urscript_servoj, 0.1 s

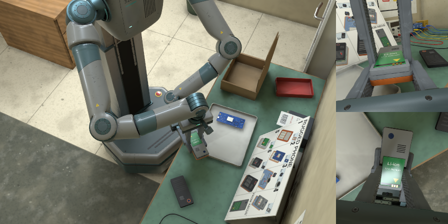R joints 60 29 -70 100 -112 98 -95, 575 -128 96, -5 2 -100, -34 -94 0, 43. L joints 53 5 -116 90 -41 -83 113, 606 -138 67, 94 -34 -6, -34 -94 0, 58. Torso joints 793. Camera 1106 -685 1428, -44 35 -83, 67 74 -4
servoj([1.0468, 0.5094, -1.2222, 1.7475, -1.9559, 1.7165, -1.6632]) # right
rq_move(170) # right
servoj([0.9173, 0.0904, -2.0190, 1.5781, -0.7167, -1.4404, 1.9654]) # left
rq_move(140) # left
set_torso([0.793])

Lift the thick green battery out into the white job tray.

servoj([1.0500, 0.5121, -1.2199, 1.7515, -1.9502, 1.7200, -1.6620]) # right
rq_move(190) # right
servoj([0.9187, 0.0909, -2.0172, 1.5821, -0.7147, -1.4415, 1.9629]) # left
rq_move(161) # left
